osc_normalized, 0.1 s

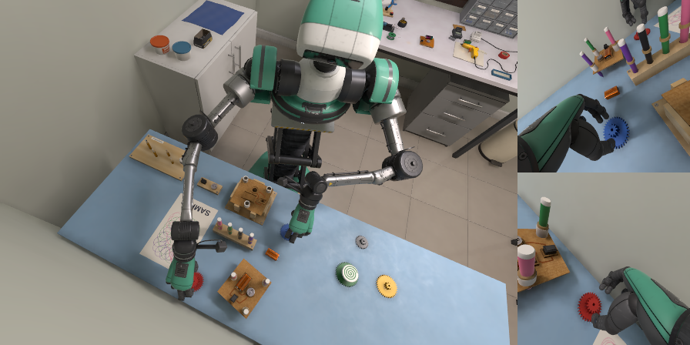R 715 -363 880, 0 0 -100, 100 -10 0, 45, tips 15 17 124, 23 77 125, 6 77 125, -10 40 66, -22 39 60. L 517 -43 867, -1 -1 -100, -97 23 0, 37, tips 15 -21 124, 24 -73 125, 6 -73 125, -10 -41 66, -21 -39 60. Base. Camera 770 -206 1721, -49 3 -87, -7 99 7

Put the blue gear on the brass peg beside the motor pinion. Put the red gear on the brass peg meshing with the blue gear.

[0.003, -0.003, -0.009, 0.000, 0.000, 0.000, 0.05, 0.000, 0.000, 0.000, 0.000, 0.000, 0.000, 0.000, 0.000, 0.000, 0.000, 0.000, 0.000, 0.000, 0.000, 0.000, -0.001, 0.000, -0.003, 0.000, 0.000, 0.000, 0.22, 0.000, 0.000, 0.000, 0.000, 0.000, 0.000, 0.000, 0.000, 0.000, 0.000, 0.000, 0.000, 0.000, 0.000, 0.000, 0.000, 0.000, 0.000]
